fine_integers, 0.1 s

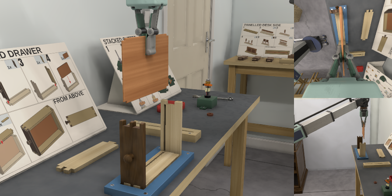R 800 432 282, -1 0 -100, 100 -6 -1, 3. Camera 449 1099 354, 45 -86 -23, -88 -47 0
79977,43211,28206,-22780,-21550,112,287

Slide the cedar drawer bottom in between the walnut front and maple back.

79609,44164,27030,-22111,-22264,-25,0
